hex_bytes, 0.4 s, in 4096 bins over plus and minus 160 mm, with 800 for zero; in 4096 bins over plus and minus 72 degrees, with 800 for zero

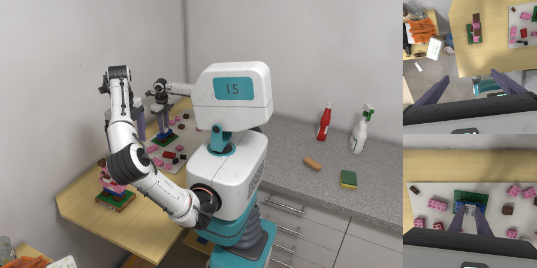R -209 929 1475, 0 100 0, 59 0 81, 30. L -244 625 873, 0 100 0, 46 0 89, 128. Base. Camera 1004, 0 55 84, 100 0 0

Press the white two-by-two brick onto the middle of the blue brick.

7F680E8D37FE7EB801FFF800800800800800800000800800800
